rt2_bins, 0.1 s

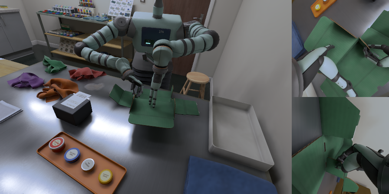R 503 -81 41, 78 1 -63, -1 100 1, 0, tips 9 31 104, 17 42 105, 3 41 104. L 537 13 121, -59 7 -80, -80 10 59, 81, tips 13 31 89, 22 -120 81, 3 -134 79. Base. Camera 1133 -25 509, -80 -1 -59, -6 100 7

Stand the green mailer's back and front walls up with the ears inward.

0 128 128 128 128 128 128 255 128 128 128 128 128 128 128 128 128 120 132 127 128 129 128 0 128 128 128 128 128 128 129 132 132 128 128 128
